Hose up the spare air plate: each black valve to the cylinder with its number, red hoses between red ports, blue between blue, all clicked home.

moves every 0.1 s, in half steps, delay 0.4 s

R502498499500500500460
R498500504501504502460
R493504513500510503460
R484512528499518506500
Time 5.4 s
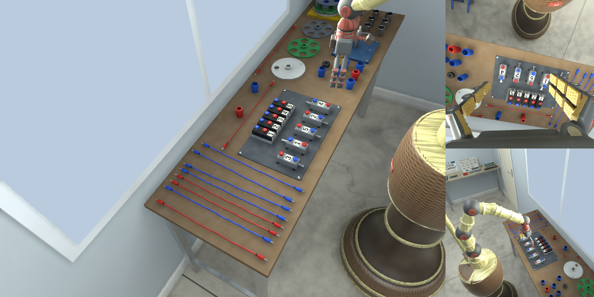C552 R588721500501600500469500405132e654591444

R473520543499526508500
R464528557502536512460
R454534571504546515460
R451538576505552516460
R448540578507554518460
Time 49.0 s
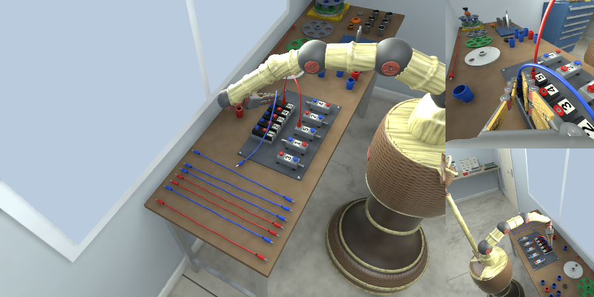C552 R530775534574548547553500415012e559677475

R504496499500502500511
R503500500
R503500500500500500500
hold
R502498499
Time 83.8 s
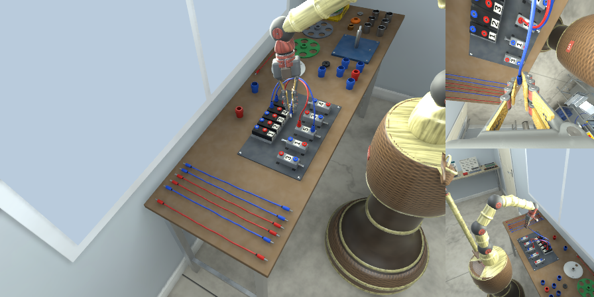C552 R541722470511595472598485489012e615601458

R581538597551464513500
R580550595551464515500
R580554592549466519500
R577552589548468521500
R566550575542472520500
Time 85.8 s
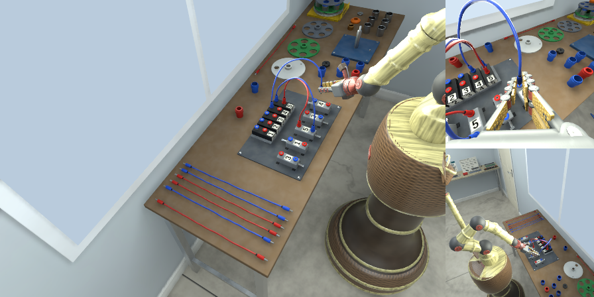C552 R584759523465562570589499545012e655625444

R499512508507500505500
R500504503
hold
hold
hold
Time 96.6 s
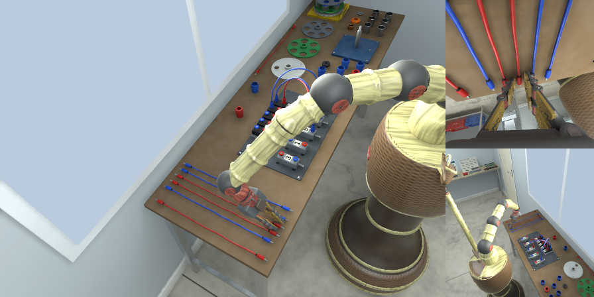C552 R516789385552585488553479582023e557661413

hold
hold
hold
hold
R502494499
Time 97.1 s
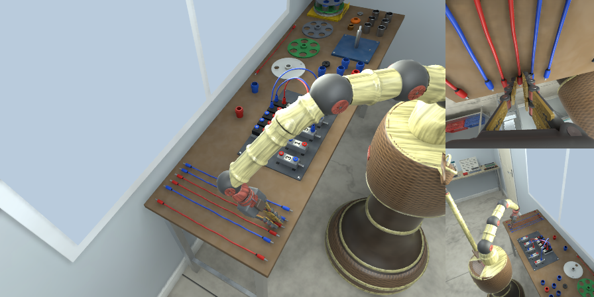C552 R516790385552584489553478582013e557661413

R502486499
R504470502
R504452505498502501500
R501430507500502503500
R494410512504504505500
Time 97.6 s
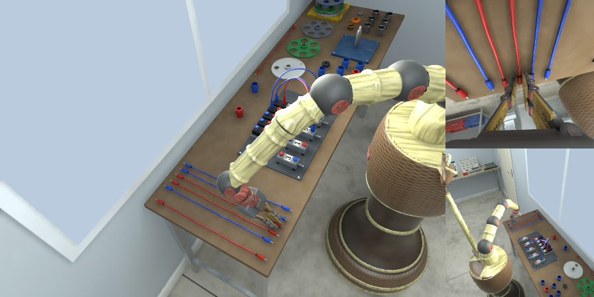C552 R516789385552585489553478582012e557661413

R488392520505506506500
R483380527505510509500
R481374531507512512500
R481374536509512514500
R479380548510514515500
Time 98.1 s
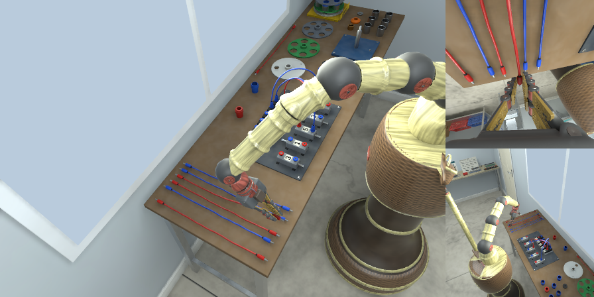C552 R515773386549586488555479581012e561649415

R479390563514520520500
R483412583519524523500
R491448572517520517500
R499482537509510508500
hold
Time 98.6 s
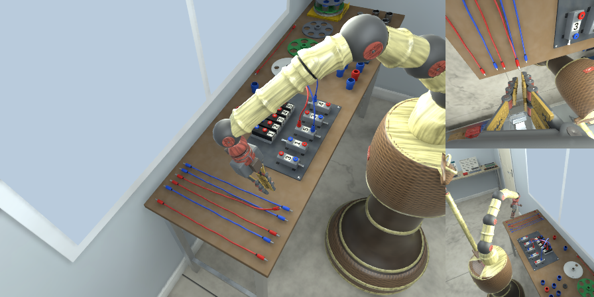C552 R509742397536593489568482572005e573626422

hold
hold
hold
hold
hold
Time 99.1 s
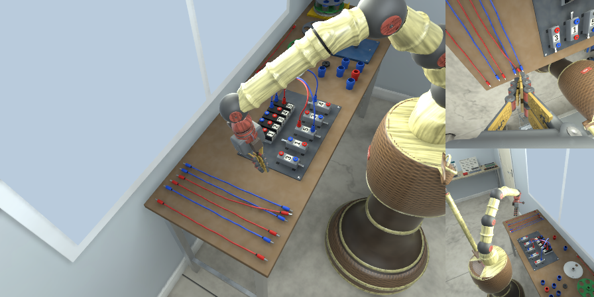C552 R507733408525597494577484561000e581615427

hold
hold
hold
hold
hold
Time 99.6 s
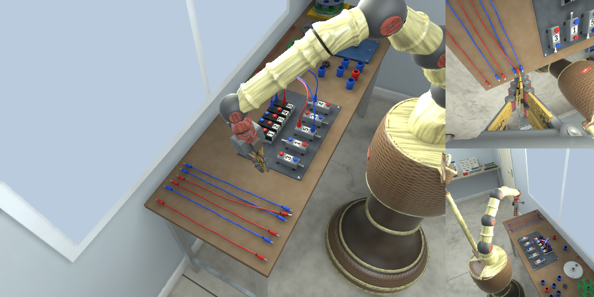C552 R507733408525597495577483562000e582615427

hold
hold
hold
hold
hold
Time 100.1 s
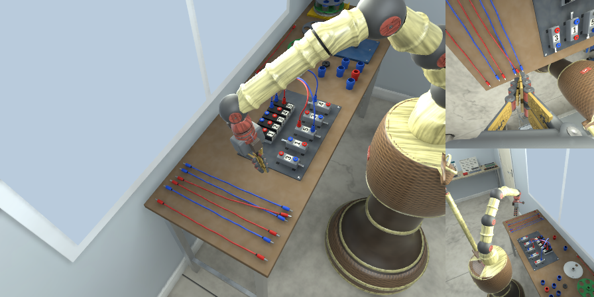C552 R507733408525597495577483562000e581615427

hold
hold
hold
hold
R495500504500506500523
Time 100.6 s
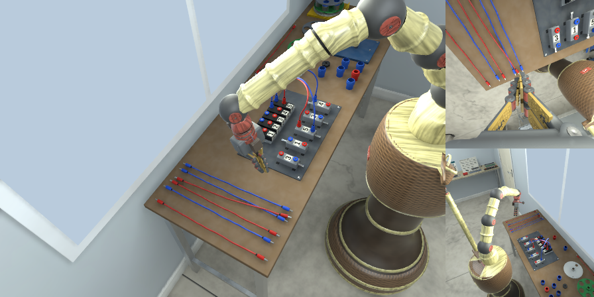C552 R507733408525597495577483562000e581615427

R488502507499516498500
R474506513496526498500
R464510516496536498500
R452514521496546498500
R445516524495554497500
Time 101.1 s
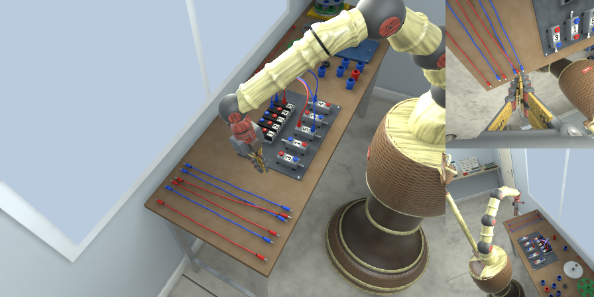C552 R506734408525597494579483559000e581615427

R442518527493560498500
R440520528492562499500
R440518528493562501500
R440518528493560501500
R440518525493560501500
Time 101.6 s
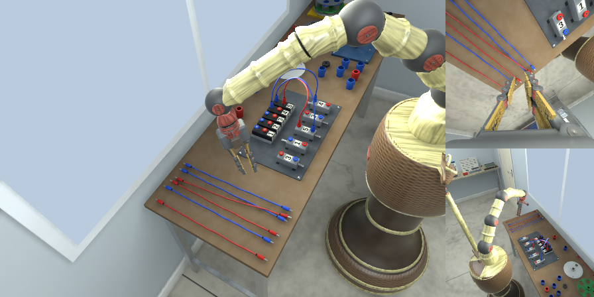C552 R493738413523595481595482525023e573623433

R440518528493562503500
R440518528494562505500
R443518528494562505500
R443520525494562505500
R442520527494562505500
